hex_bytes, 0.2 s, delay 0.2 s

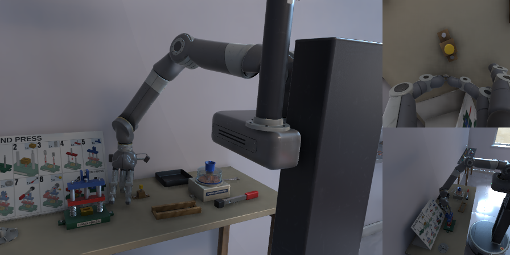R -254 526 1177, -1 100 0, 5 0 -100, 6, tips 0 -17 158, 30 103 172, 0 12 160, -30 108 170. Base. Camera 558, 1 20 98, 100 -5 0

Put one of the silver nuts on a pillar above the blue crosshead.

8088365F08097F7877FFF800800800800800800800800800800800800800800800
